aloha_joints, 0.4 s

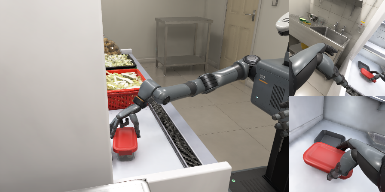R joints 77 7 -36 37 34 -59 54, 818 16 65, 8 34 -94, 98 -17 3, 93, tips 17 -5 124, 29 105 124, 6 104 124, -14 43 57. L joints 0 58 59 117 -102 87 -114, 444 402 319, 59 -61 -53, -73 -69 -2, 96, tips 17 13 122, 29 -106 124, 6 -107 125, -18 -107 121. Torso joints 390. Camera 939 886 622, -21 -89 -40, -97 23 0
[0.003, 1.018, 1.023, 2.040, -1.774, 1.511, -1.996, 1.00, 0.017, 0.013, 0.122, 0.029, -0.106, 0.124, 0.006, -0.107, 0.125, -0.018, -0.107, 0.121, 1.343, 0.129, -0.626, 0.640, 0.592, -1.021, 0.936, 0.97, 0.017, -0.005, 0.124, 0.029, 0.105, 0.124, 0.006, 0.104, 0.124, -0.014, 0.043, 0.057, 0.390]

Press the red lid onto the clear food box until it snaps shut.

[0.002, 1.017, 1.024, 2.041, -1.774, 1.511, -1.997, 1.00, 0.017, 0.013, 0.122, 0.029, -0.106, 0.124, 0.006, -0.107, 0.125, -0.018, -0.107, 0.121, 1.346, 0.132, -0.622, 0.648, 0.592, -1.032, 0.936, 0.81, 0.020, 0.033, 0.125, 0.027, 0.083, 0.128, 0.006, 0.085, 0.124, -0.013, 0.043, 0.057, 0.391]
